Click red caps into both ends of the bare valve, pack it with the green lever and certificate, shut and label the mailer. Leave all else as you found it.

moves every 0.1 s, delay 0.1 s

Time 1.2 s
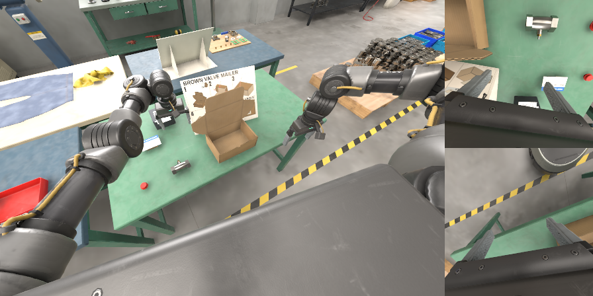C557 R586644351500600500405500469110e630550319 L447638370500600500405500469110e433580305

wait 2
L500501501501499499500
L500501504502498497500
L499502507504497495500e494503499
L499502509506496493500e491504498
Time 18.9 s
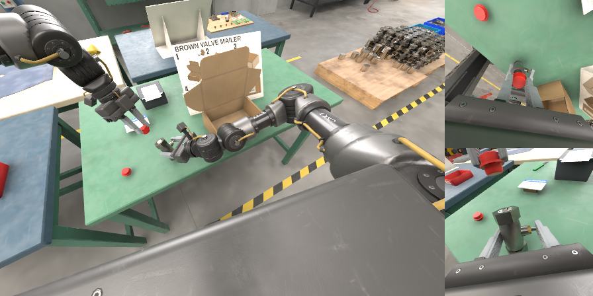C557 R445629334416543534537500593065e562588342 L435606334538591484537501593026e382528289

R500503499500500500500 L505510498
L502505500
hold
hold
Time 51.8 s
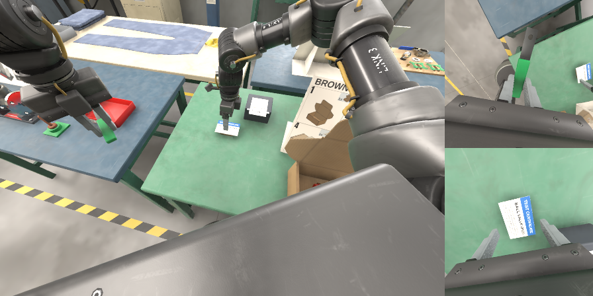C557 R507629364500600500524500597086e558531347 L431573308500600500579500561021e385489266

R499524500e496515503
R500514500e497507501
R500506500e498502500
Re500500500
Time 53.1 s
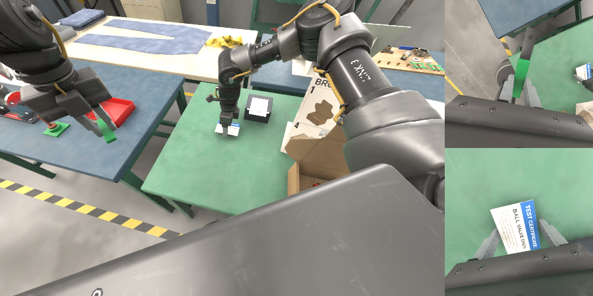C557 R507638364500600500524500597079e556535348 L431573308500600500579500561021e385489266

R500500500500500500497
hold
R500500500500500500497
hold
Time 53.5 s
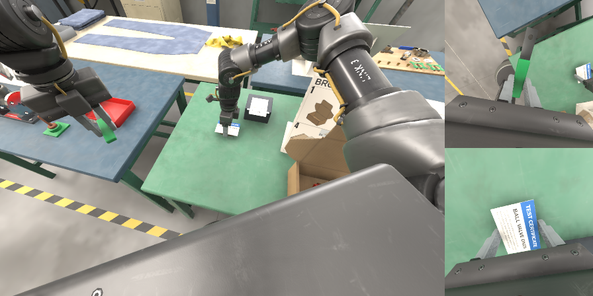C557 R507638364500600500524500597073e556535348 L431573308500600500579500561021e385489266

hold
hold
hold
hold
R501493500 L503503504500505500500
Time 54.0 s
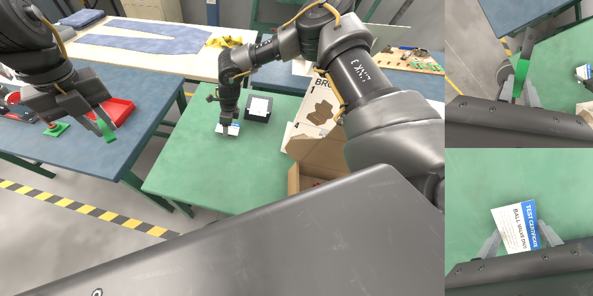C557 R507638364500600500524500597074e556535348 L431573308500600500579500561021e385489266

R501485500 L506507510500512500500
R500472500 L510512518499522500500
R500461500 L514516525499530499500
R500450500 L517520529499535499500
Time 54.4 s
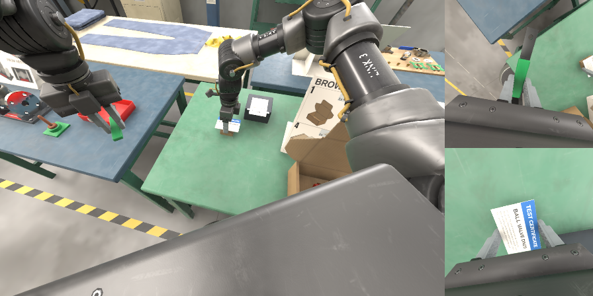C557 R507627364500600500524500597074e558527347 L435578315500600499594500535021e391492273

R500445500 L517520531499536499500e526509527
R500442499 L517520531500537499500e528508525
R500442499 L517521531500538498500e528510524
R500450500 L517521531500537498500
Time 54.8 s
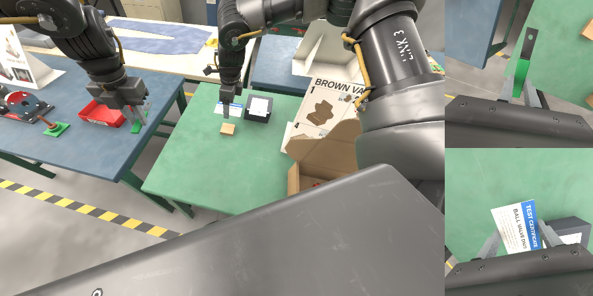C557 R507606364500600501524500597074e561516343 L441586326501600497599499488021e399495282

R500462500 L517521532500537498500
R500479500 L518521532500537498500
R500491500 L518521532500538498500
L517520531500537498500
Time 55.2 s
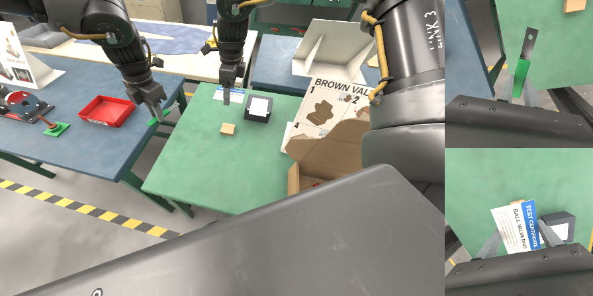C557 R507592364500600500524500597074e562506338 L449595340501600495578496438021e413501292

R500499500 L516519531500536497500
L514517526500531497500e527522516
L511513520500524498500e518523513
L506508511501514499500e510516509
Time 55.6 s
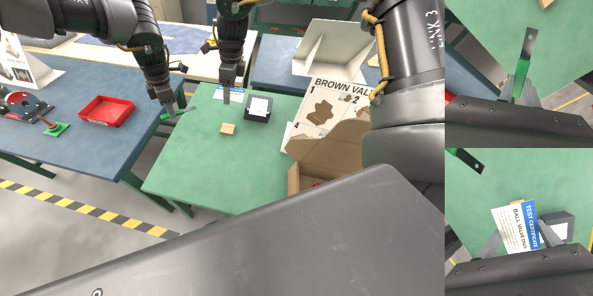C557 R507592364500600500524500597074e561505338 L455603352502600493539493408021e427509299

L503503504501506500500e503508504
L501500501500502500500
hold
hold
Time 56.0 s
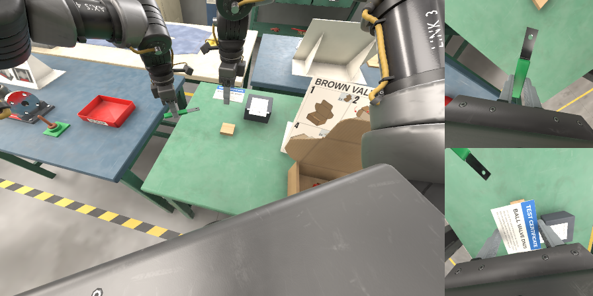C557 R507592364500600500524500597074e561505338 L456604354502600493530493405021e430514302

hold
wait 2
L499499499
hold
L499500499
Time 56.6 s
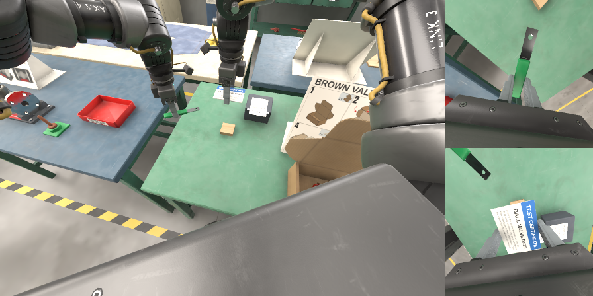C557 R507592364500600500524500597074e561505338 L456604354502600493531493405021e429514302

hold
hold
hold
B494500503
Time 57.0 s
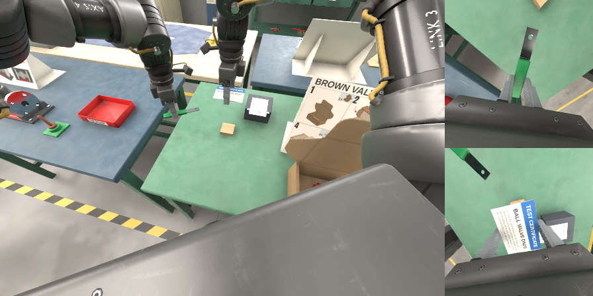C557 R507592364500600500524500597074e561505338 L456604354502600493531493405021e429514302

B485500507
B474500511
B464500515
B455499519
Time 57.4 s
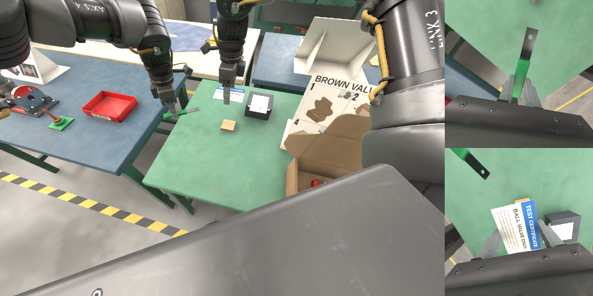C557 R507592364500600500524500597074e561505337 L456604353502600493531492405021e429514301

B447499523
R499499499 L499499499 B441499524
B438499525
B435498527
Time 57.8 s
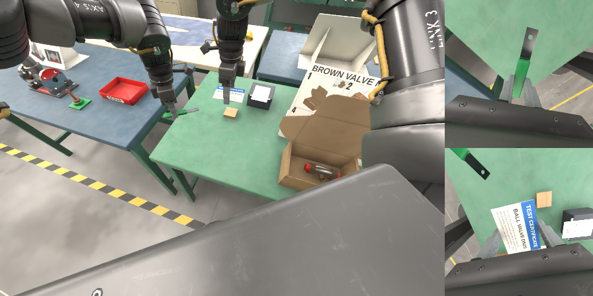C557 R507592364500600500524500597074e561505338 L456604353502600493531493405021e429514302

B433498528
B436498526
B438498525
B443499522
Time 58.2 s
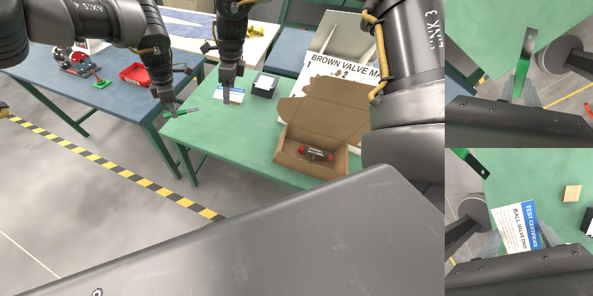C557 R507591364500600500524500597074e561505339 L456604354502600493531493405021e429514302

B449499519
B458499517
R500501502 L500501502 B466499514
B477500509
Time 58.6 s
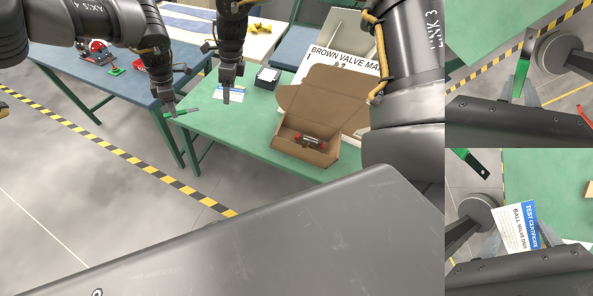C557 R507591364500600501524499597074e561505339 L456604354502600493531493405021e429514303

B488500504
B497500499
B500500490
B500500479
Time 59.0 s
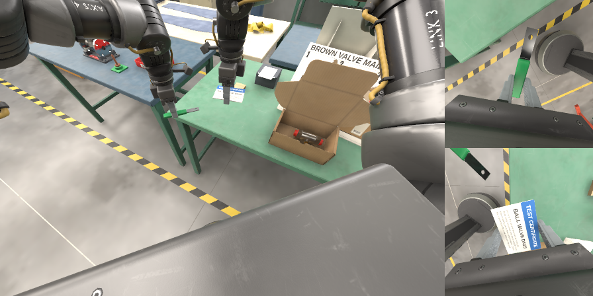C557 R507591364500600500524500597074e561505338 L456604354502600493531493405021e429514302

R501500499 L502499499 B500500468
R503499498 B500500458
B499500447
L501500501 B499500440
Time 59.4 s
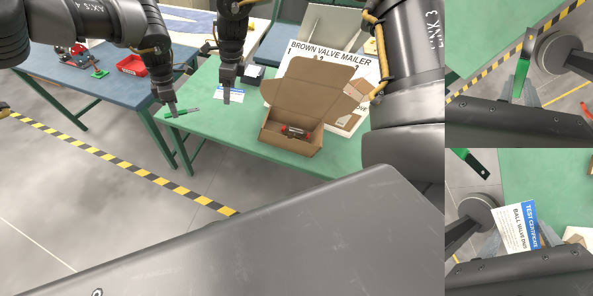C557 R507592364500600500524500597074e559505340 L456604354502600493531493405021e428514300

R501500500 B499500434
B499500428
R501499499 L501499499 B498500424
B498500422
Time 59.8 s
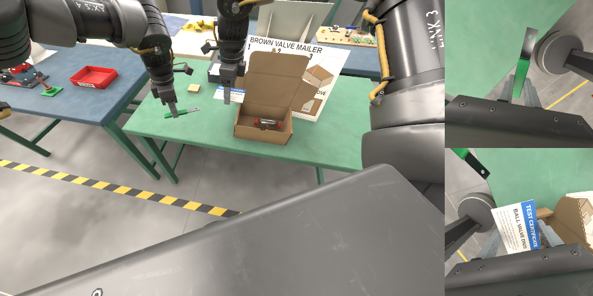C557 R508592364500600500524500597074e562505338 L456604354502600493531493405021e430514302

B498500423
B498500424
B499500427
B499500432
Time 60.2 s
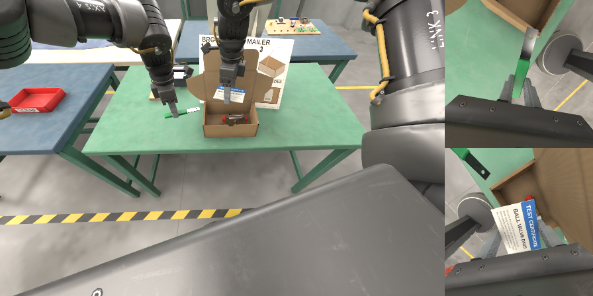C557 R508592364500600500524500597074e562505338 L456604354502600493531493405021e430514302

B499500439
B499500447
B499500456
B499500466
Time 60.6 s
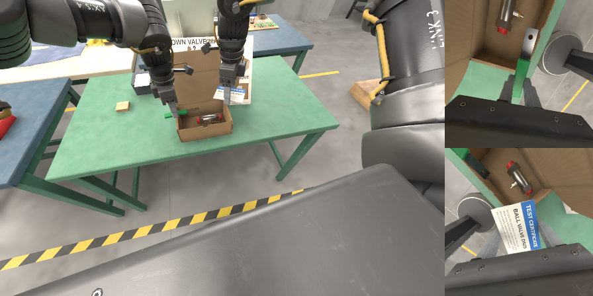C557 R507592364500600500524500597074e559505339 L456604354502600493531493405021e428514300

L498500499 B499500477
R498500500 B499500487
R497500500
hold
